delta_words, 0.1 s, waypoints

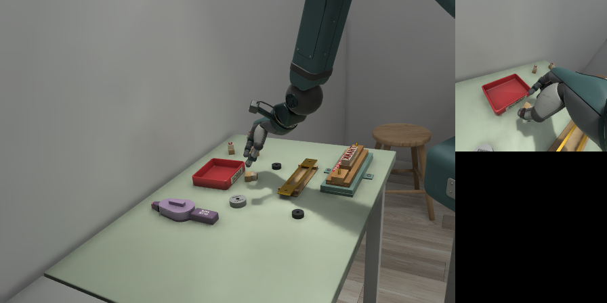R 13 404 917, -50 87 -3, -6 0 100, 25, tips 15 20 124, 16 74 125, 6 44 74. Base. Camera 473, -4 39 92, 100 10 0

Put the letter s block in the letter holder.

R right 6 down 8 away 3 cw 3 tipleft 4 close 5t500504500i500498500m500500499 B501500500
